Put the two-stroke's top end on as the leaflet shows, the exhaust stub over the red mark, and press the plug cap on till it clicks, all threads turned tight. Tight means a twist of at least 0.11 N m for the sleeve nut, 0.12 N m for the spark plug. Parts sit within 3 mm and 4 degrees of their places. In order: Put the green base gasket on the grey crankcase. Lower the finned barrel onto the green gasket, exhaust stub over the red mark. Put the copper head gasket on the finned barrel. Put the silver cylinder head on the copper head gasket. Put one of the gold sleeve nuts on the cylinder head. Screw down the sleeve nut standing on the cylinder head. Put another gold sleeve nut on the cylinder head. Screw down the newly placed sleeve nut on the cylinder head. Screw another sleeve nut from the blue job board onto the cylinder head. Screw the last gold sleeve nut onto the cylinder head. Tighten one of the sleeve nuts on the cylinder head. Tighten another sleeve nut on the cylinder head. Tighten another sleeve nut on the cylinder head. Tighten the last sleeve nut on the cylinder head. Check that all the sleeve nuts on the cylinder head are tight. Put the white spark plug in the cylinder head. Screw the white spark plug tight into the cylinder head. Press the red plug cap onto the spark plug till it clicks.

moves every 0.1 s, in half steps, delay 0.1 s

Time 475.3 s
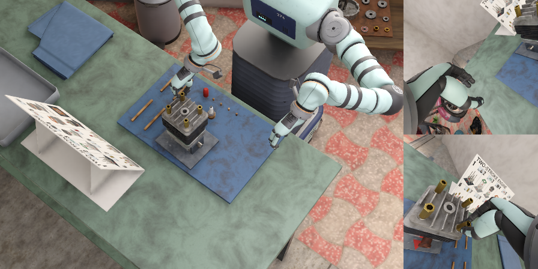C561 R476873493500600500411500455006t513526604i513550606m505538554e474811574 L550862445500600500574500567034t513484604i517437605m504437605e632852474

Rt491501500i508499500m500500502
Rt490504500i509496500
Rt493506500i506495500m500500502
Rt501509500i500492499
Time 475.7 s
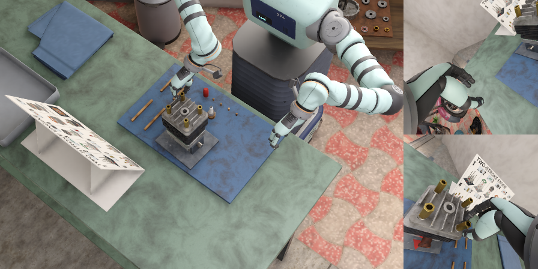C561 R476873493500600500411500455007t505525605i521551606m505538556e474811574 L550862445500600500574500567034t513484604i517437605m504437605e632852474

Rt509514498i495486496
Rt513516496i493483493
Rt514509498i495488495
Rt513509498i494488495m500500501
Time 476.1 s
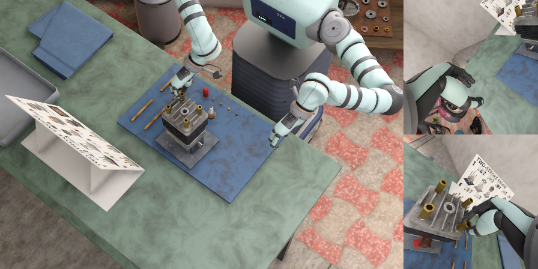C561 R476873493500600500411500455000t505532604i523544605m505538558e474811574 L550862445500600500574500567034t513484604i517437605m504437605e632852474

Rt512510497i493487494
Ri495487494
Rt514512496
Rt514513495
